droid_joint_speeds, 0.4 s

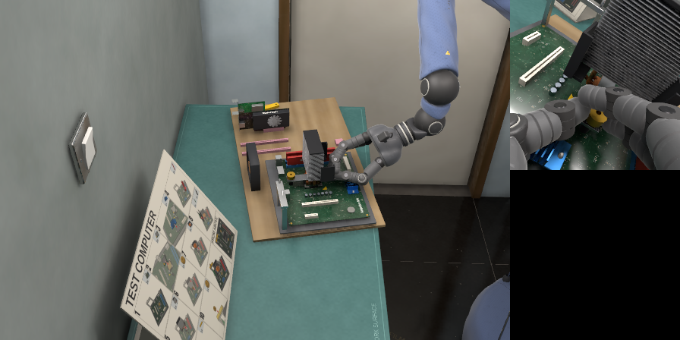R joints 124 23 -125 134 -49 -56 -123, 754 11 864, 86 28 -42, 45 -80 40, 0, tips 0 -15 174, 15 -6 170, -15 17 178. Torso joints 424. Base. Camera 831 1217 1939, 8 -74 -67, -100 -9 -3

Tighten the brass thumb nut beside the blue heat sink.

[0.11, -0.58, -0.06, -0.09, -0.92, 0.23, 1.41, 1.00, 0.000, 0.000, 0.000, 0.000, 0.000, 0.000, 0.000, -0.005, -0.001, 0.000, 0.000, 0.000, -0.002]
